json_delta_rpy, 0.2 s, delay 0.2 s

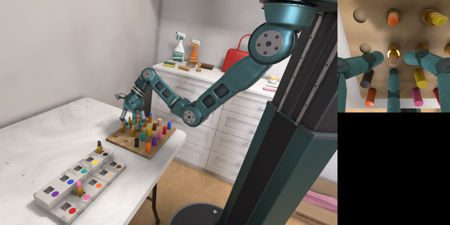R 453 -267 81, 0 0 -100, -88 -48 0, 34, tips 0 -25 152, 22 13 153, -22 13 152. Base. Camera 422 490 551, -15 -88 -46, -99 11 12

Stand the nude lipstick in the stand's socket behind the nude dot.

{"arm": {"position": {"x": 0.3, "y": -0.3, "z": -5.3}, "grip": 0.14, "thumb": {"thumb_x": 0.0, "thumb_y": 2.4, "thumb_z": 0.0}, "index": {"index_x": -3.1, "index_y": -1.8, "index_z": 0.1}, "middle": {"middle_x": 2.1, "middle_y": -1.2, "middle_z": 0.0}}}
